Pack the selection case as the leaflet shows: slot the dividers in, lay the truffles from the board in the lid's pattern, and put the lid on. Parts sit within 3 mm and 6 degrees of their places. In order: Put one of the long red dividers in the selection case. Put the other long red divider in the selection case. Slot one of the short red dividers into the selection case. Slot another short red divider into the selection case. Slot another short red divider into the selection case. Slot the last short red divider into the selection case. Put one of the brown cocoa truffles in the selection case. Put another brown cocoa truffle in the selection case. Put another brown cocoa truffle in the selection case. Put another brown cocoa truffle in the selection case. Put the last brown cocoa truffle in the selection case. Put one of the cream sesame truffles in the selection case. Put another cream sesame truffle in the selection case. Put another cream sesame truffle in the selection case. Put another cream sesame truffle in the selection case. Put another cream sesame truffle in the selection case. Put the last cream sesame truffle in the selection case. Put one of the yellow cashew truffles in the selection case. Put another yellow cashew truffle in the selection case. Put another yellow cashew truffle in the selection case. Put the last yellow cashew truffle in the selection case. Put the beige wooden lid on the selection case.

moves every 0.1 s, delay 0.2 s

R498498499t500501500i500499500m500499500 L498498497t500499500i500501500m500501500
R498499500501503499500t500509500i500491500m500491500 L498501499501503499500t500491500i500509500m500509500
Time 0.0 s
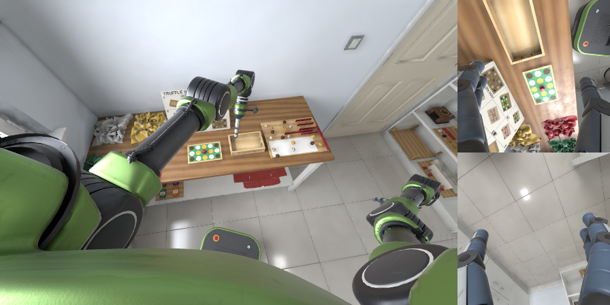C561 R684713282500600500523500597126t500425646i512574647m488574647e617625260 L516677392500600500476500403126t500575645i512426647m488426647e488583338

R497499502501507497500t500512500i500488500m500488500 L498505501502507498500t500488500i500512500m500512500
R496500505502513495500t500511499i500489499m500489499 L497510503504513497500t500489500i500511500m500511500
R495501508503518494500t500510499i500490499m500490499 L497514505506518496500t500489500i500511500m500511500
R495501509503521493500t500511500i500489500m500489500 L497516506506521495500t500489500i500511500m500511500e498525490
R495500509503522493500t500512500i500488500m500488500 L498518505506522495500t500489500i500511500m500511500e498530488
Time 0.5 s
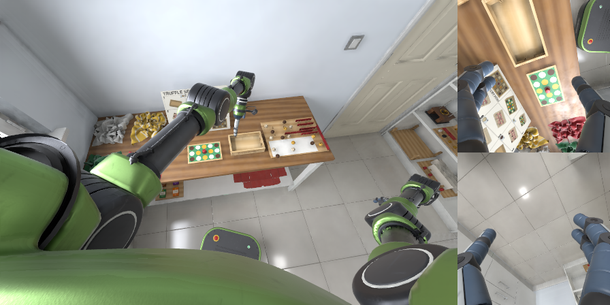C561 R684713284504600501533498595105t500438646i512560647m488560647e616625260 L516680393502600502467503406107t500562646i512439647m488439647e487587336

R494499509504523493500t500512500i500488500m500488500 L498518503506523496500t500489500i500511500m500511500e497533487
R493498509504523493500t500512500i500488500m500488500 L498517501506523496500t500489500i500511500m500511500e498528489
R493498508504523494500t500512500i500488500m500488500 L498516499505524496500t500489500i500511500m500511500e497528488
R493498507504523494500t500512500i500488500m500488500 L498516498504524496500t500489500i500511500m500511500e497527485
R492498506504524495500t500512500i500488500m500488500 L498515496504524497500t500489500i500512500m500512500e497528486
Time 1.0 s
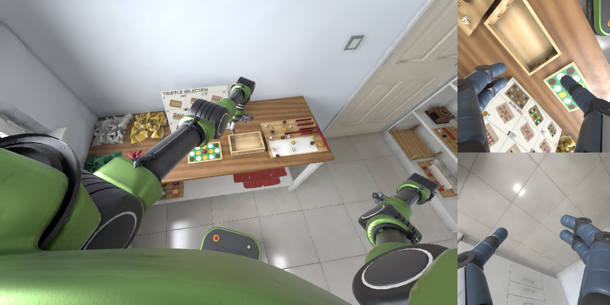C561 R682714288515599503561489579070t500456645i512543647m488543647e613629259 L516688396511599508439513422073t500545646i512456647m488456647e486598332

R492498506505524495500t500512500i500488500m500488500 L498515494504524497500t500488500i500512500m500512500
R492497506505524495500t500512500i500488500m500488500 L498515492503524498500t500488500i500512500m500512500
R491497505504523496500t500512500i500488500m500488500 L498515491503524498500t500487500i500513500m500513500
R490497505504523496500t500511500i500488500m500488500 L497514490503524498500t500487500i500513500m500513500
R489497505505524496500t500507498i500494499m500494499 L497514488502524498500t500495499i500504499m500504499
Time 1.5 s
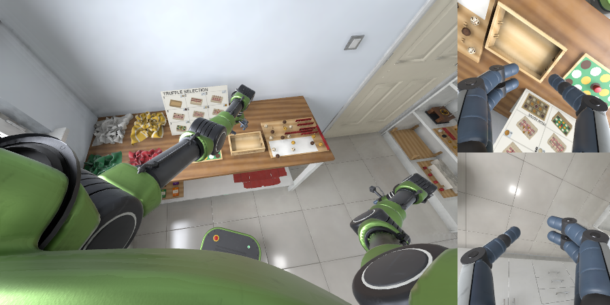C561 R680713291523597502583479552034t500474646i512525647m488525647e609633257 L516694395518598508417519448038t500528646i512473647m488473647e484611325

R489497504505524497500t500503500i500497500m500497500 L496514486502524499500t500486495i500511497m500511497
R488497504505524497500t500506498i500495498m500495498 L496513485502524499500t500495498i500504499m500504499
R488496503505524498500t500514495i500489496m500489496 L495513483502524499500t500488496i500510497m500510497
R487497503505524498500t500502499i500498499m500498499 L495512482501524499500t500504502i500499501m500499501
R487497503505524498500t500506498i500495499m500495499 L495512481501524500500t500498500i500503500m500503500
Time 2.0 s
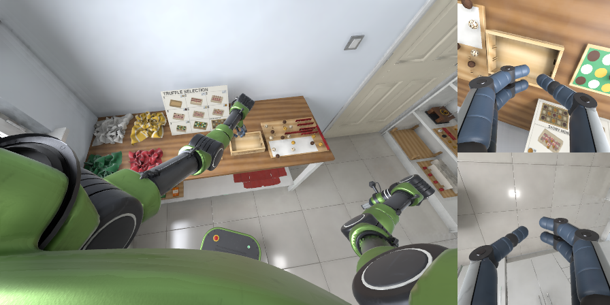C561 R676712293529596499594472520012t500486644i512515646m488515646e603637255 L516701390522597503404522481010t500513643i512486645m488486645e482622317

R486497503505524498500t500493504i500505503m500505503 L494511480501524500500t500506503i500496502m500496502
R486497503505524499500t500494503 L494511479501524501500
R485497503505523499500 L493510478501524501500
R484498503505523500500 L493509477501525501500
R483498503505524500500 L492509477501525501500
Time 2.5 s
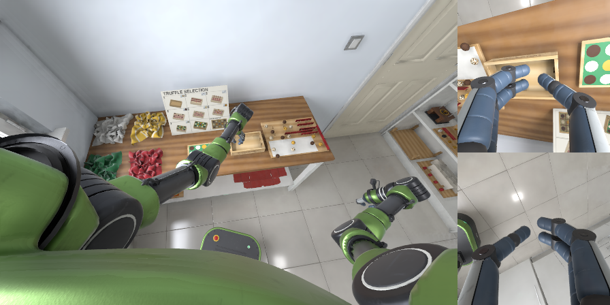C561 R672711295530595496594470488009t500487645i512513646m488513646e597642251 L514705383522597497403523512011t500514645i512486646m488486646e478632307

R483498503505524500500 L492508476501524501500
R482498503506524501500 L491508476501524501500
R482498503506524501500 L491507475501524501500
R481498504506524501500 L491506475501524501500
R481497504505523502500 L490505474502524502500
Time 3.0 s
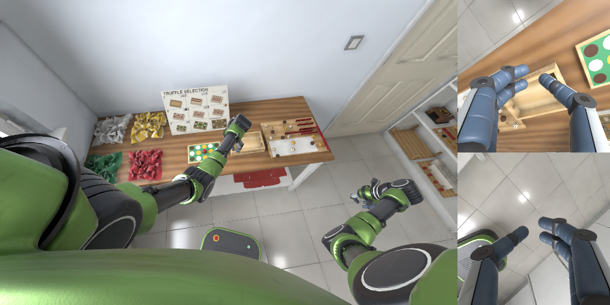C561 R664711297527596492583473451014t500484645i512515647m488515647e590645248 L511709373518598490415520548014t500516645i512485646m488485646e474640296

R480498504505523502500 L490504474502524502500
R480498504505523503500 L490503474502524502500
R479498505506524503500 L490502475502524502500
R479497505506524503500 L490501475503524502500
R479497506506524504500 L490500474503524501500
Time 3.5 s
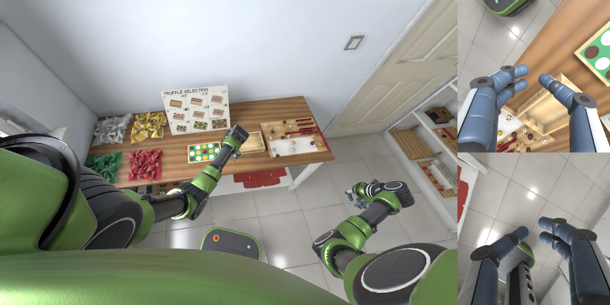C561 R657710299521597491562479424014t500484645i512515647m488515647e583648244 L507711363511599487437517575014t500516645i512485646m488485646e468647284

R478497506506523504500 L491498474504524501500
R478496507506523505500 L491497475504524501500
R477496507506523505500 L491496475505524502500
R477495507505523505500 L492494475505524502500
R476495508505523506500 L493493475506524501500
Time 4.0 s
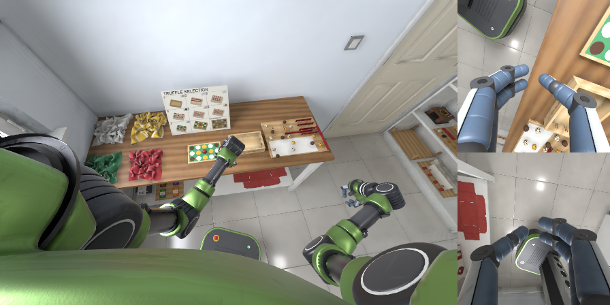C561 R648710302512599493533489406014t500484645i512515647m488515647e576651241 L504711352504599490466511594014t500516645i512485646m488485646e461651270

R476494509506523506500 L493491476506523501500
R479494508505521506500 L493491478506521500500
R482495506504517505500 L495492482505517500500
R488496505503511503500 L497494487504511500500
R492498502 L498497493502506500500
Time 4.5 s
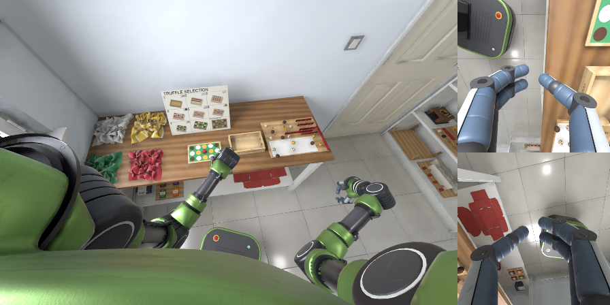C561 R639708306502600498501498400014t500484645i512515647m488515647e569652237 L501708343500600497499503600014t500516645i512485646m488485646e452653257

hold
L499499499
hold
hold
hold
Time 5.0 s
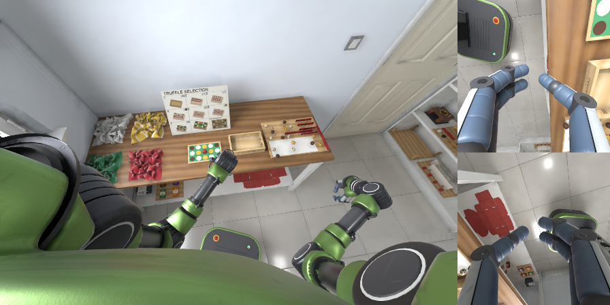C561 R636707307500600500494500400014t500484645i512515647m488515647e567653236 L501707341500600500506500600014t500516645i512485646m488485646e449653253

hold
L499500498
R499498498 L498500498
hold
L499499499
R499499499
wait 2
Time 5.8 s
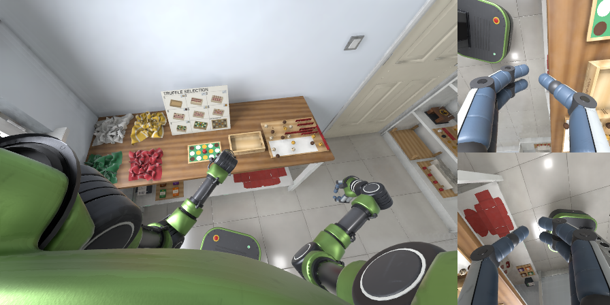C561 R636707306500600500494500400014t500484645i512515647m488515647e567653236 L501707341500600500506500600014t500516645i512485647m488485646e449653252

B501499500
B504496503
B511490509
B519482515
B526475520
B532470525
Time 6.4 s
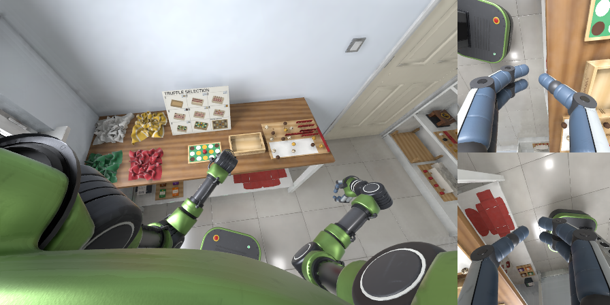C561 R637706307501600500494500400014t500484645i512515647m488515647e568653236 L502707341501600500506500600014t500516645i512485647m488485647e450653254

B538465529
B542461533
B546459536
B548457537
B549455538
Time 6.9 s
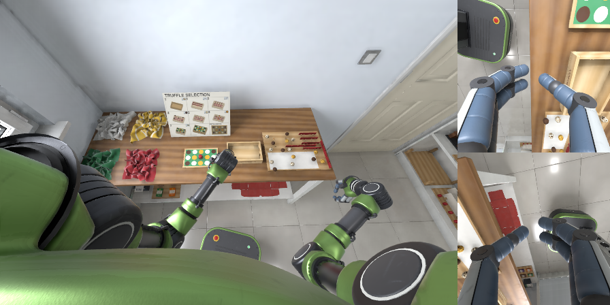C561 R636707307500600500494500400014t500484645i512515647m488515647e564653233 L501707341500600500506500600014t500516645i512485647m488485646e447653252

B549455538
B548457537
B545459535
B541462532
B536467528
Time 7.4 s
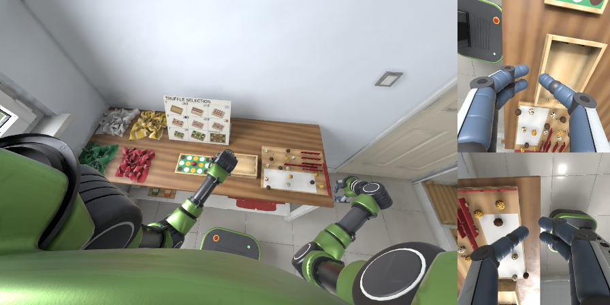C561 R636707307500600500494500400014t500484645i512515647m488515647e563653233 L500707341500600500506500600014t500516645i512485646m488485646e446653251

B530472524
B524477519
B517484514
B510491508
hold
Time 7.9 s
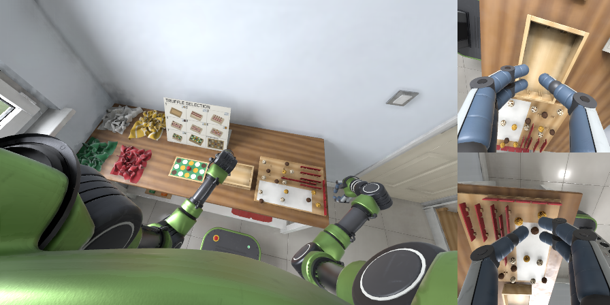C561 R635707306500600500494500400014t500484645i512515647m488515647e564653234 L500707340500600500506500600014t500516645i512485646m488485646e447653251

hold
hold
hold
hold
hold
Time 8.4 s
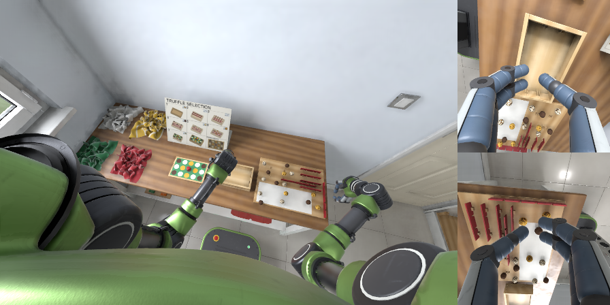C561 R636706306500600500494500400014t500484645i512515647m488515647e567653236 L501707341500600500506500600014t500516645i512485647m488485646e450653253

hold
hold
hold
hold
L499499499
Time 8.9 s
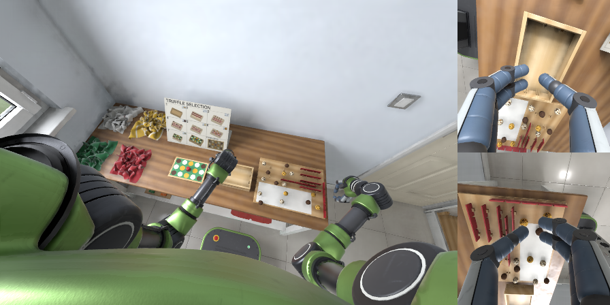C561 R636707306500600500494500400014t500484645i512515647m488515647e567653235 L500707340500600500506500600014t500516645i512485646m488485646e449653252

R500499500e501504501 Le501504501
R500499500e501509501 L500499500e501509501
Re501514501 Le501514501
Re501517501 Le501517502
R499498499e502520501 L499498499e501520502
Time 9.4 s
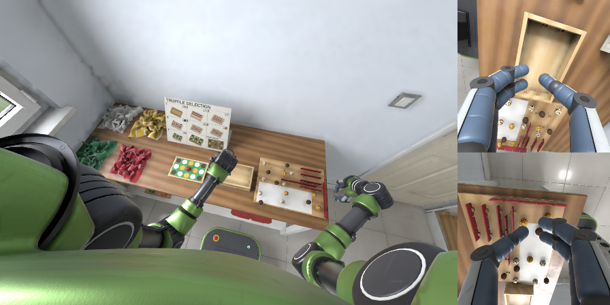C561 R636705306500600500494500400014t500484645i512515647m488515647e567652236 L501705341500600500506500600014t500516645i512485647m488485646e449653253

Re502523502 Le502523503
Re503525503 Le503525504
Re504526503 Le503526504
Re504526503 Le503527505
Re505525504 Le504526505
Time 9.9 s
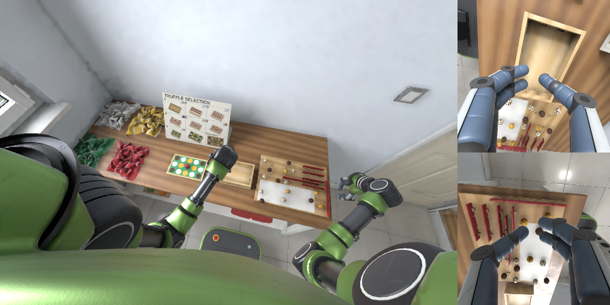C561 R636696307500600500494500400014t500484645i512515647m488515647e567651236 L501696341500600500506500600014t500516645i512485647m488485646e450652253

Re505523504 L499500499e504524505
Re505521504 Le504521505
Re504517503 Le504518505
Re504514503 Le503515505
R499500499 L499500500
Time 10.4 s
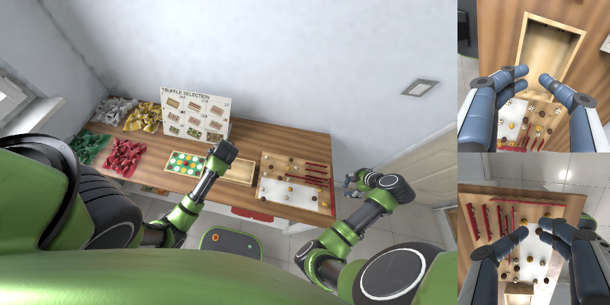C561 R636686306500600500494500400014t500484645i512515647m488515647e569651237 L501686340500600500506500600014t500516645i512485647m488485647e451652255

hold
hold
hold
L502501500500497500500
L505502502500493500500
L510504504499487500500
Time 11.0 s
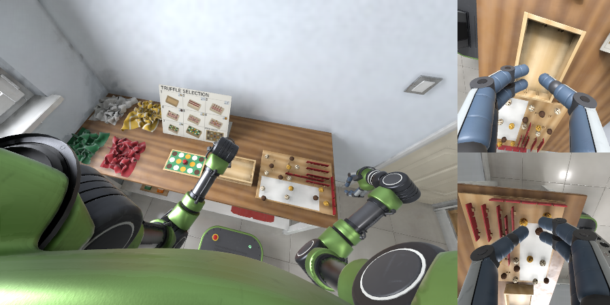C561 R636683306500600500494500400014t500484645i512515647m488515647e570652238 L501683341500600500506500600014t500516645i512485647m488485647e452653256

L515506506499482500500
L518508508499479500500
L519508508499477500500
L520508508499476499500
L520508509499475499500
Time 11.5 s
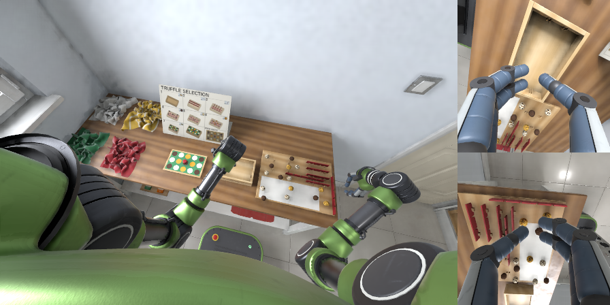C561 R636683306500600500494500400014t500484645i512515647m488515647e570652238 L505685343500600499487501599014t500516645i512485647m488485647e456653261

L520508509499475499500
L520508509498475499500
L520508509498476499500
L520508509499476500500
L520508508499476500500
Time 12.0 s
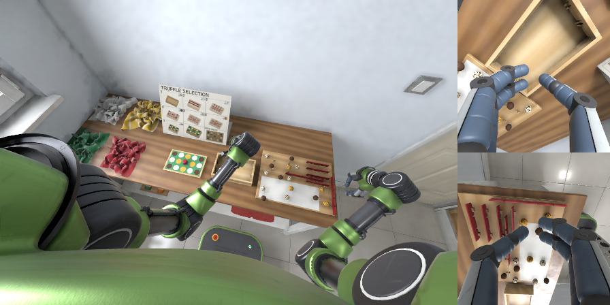C561 R636683306500600500494500400014t500484645i512515647m488515647e570652238 L514689347502600497453504588014t500516645i512485647m488485647e464651270

L520508508499475499500
L520508508499475499500
L520508509499475499500
L519508509499476499500
L519508509499476498500
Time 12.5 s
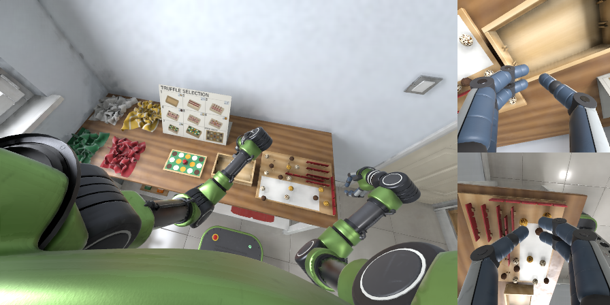C561 R636683306500600500494500400014t500484645i512515647m488515647e569652238 L523693350504600496425506566014t500516645i512485647m488485647e474647279

L519508509499475498500
L519507509500475498500
L520508508500475498500
L520508508500476498500
L519510508500476499500
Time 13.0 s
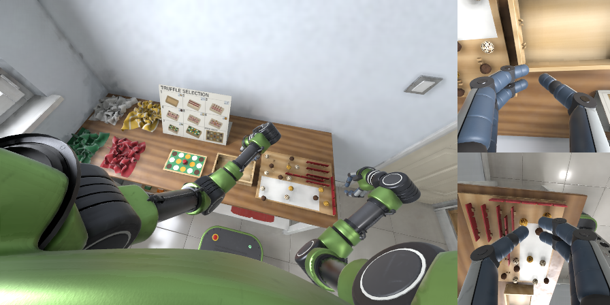C561 R636683306500600500494500400014t500484645i512515647m488515647e569652238 L532696354507600497407508535014t500516645i512485646m488485647e483641288

L518511508500478499500
L514514506500482499500
L509514504500487499500
L504510502
L501505500500497499500
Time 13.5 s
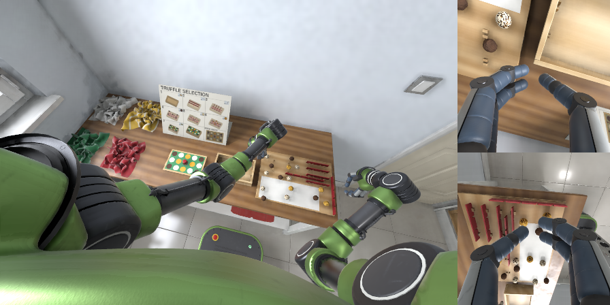C561 R636683306500600500494500400014t500484645i512515647m488515647e569652238 L540701358509600500400509503014t500516645i512485647m488485647e492633296

hold
hold
hold
hold
B499498499
B498491496
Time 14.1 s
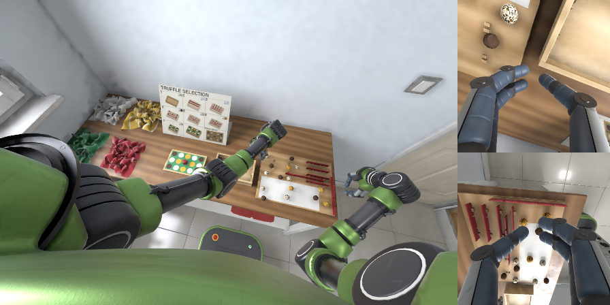C561 R636683306500600500494500400014t500484645i512515647m488515647e569652238 L541704358510599501401510497014t500516645i512485647m488485647e493631298

L499499499 B495481491
R502500498 B492471486
B489462481
B487455478
B485449475
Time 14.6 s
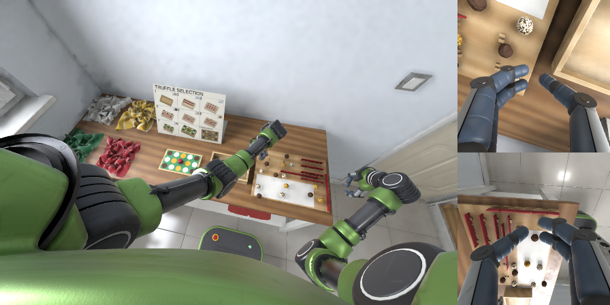C561 R637682305501600499494499400014t500484645i512515647m488515647e571652236 L542704358511599500401511497014t500516645i512485647m488485647e495631296

B484445473
B483443472
B483442471
B483443471
B484445472
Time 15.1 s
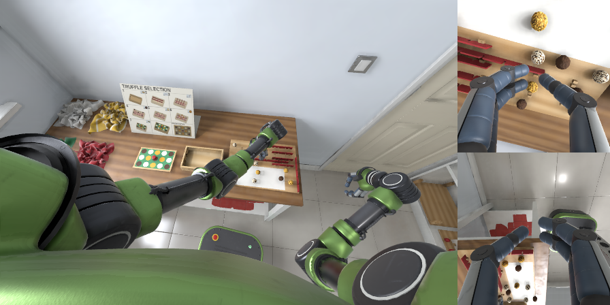C561 R636683306500600500494500400014t500484645i512515647m488515647e569652237 L541704358510599500401510497014t500516645i512485647m488485647e493631298

B485449475
B487455478
B490462481
B492471485
B494480490
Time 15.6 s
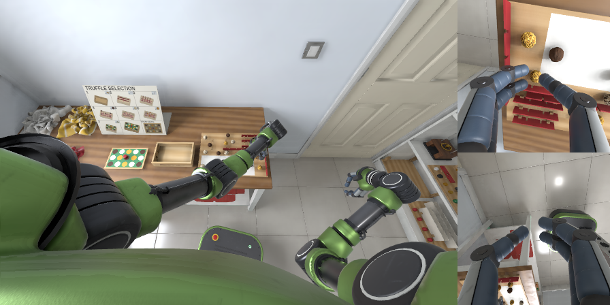C561 R635683306500600500494500400014t500484645i512515647m488515647e568652238 L540704359510600501401510497014t500516645i512485647m488485647e492631298

B497490495
hold
hold
hold
hold
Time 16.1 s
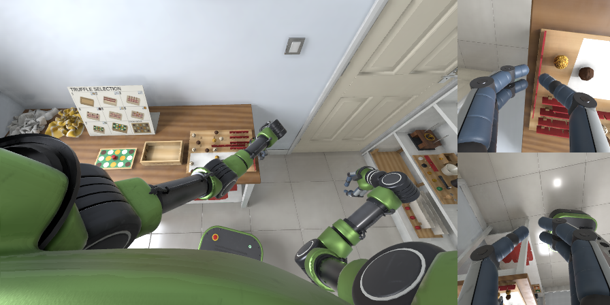C561 R635683307500600500494500400014t500484645i512515647m488515647e568652238 L540704359510599501401510497014t500516645i512485647m488485647e492631299

hold
L499507499
L496516501
L494525502
L495528501
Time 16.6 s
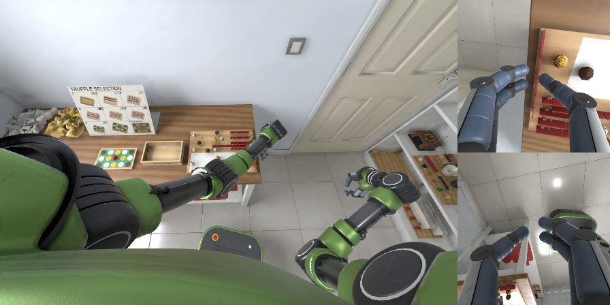C561 R636683306500600500494500400014t500484645i512515647m488515647e569652238 L541705359510599501401510497014t500516645i512485647m488485647e493631298

R498499500 L497524500
L499518499
L499510499
hold
hold
